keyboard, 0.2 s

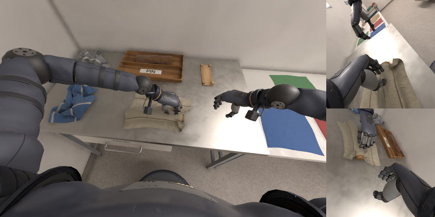R 266 483 298, 0 100 0, -63 0 78, 44, tips 15 17 124, 21 76 126, 4 76 125, -12 77 121, -27 79 109. L 42 541 323, 9 100 0, -100 9 -5, 20, tips 15 -29 124, 21 -64 125, 4 -64 125, -12 -65 121, -28 -67 110. Base. Head 6 57. Camera 1466, 0 84 54, 100 0 0

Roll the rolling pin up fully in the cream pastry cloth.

L> f2 x1
